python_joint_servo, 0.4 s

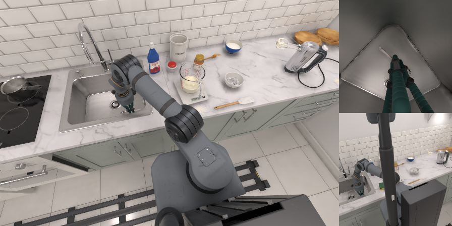R joints -20 -13 71 76 -11 38 113, 581 287 787, 1 -1 -100, -100 -2 -1, 11. Torso joints 820. Base. Camera 6 153 1638, 50 -12 -86, -24 -97 0
arm.servo_j([-0.344, -0.225, 1.233, 1.335, -0.191, 0.659, 1.967])
arm.gripper.move(0.011)
torso.move(0.820)
base.move(0.000, 0.000, 0.000)

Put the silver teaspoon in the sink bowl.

arm.servo_j([-0.350, -0.216, 1.324, 1.285, -0.176, 0.599, 1.981])
arm.gripper.move(0.004)
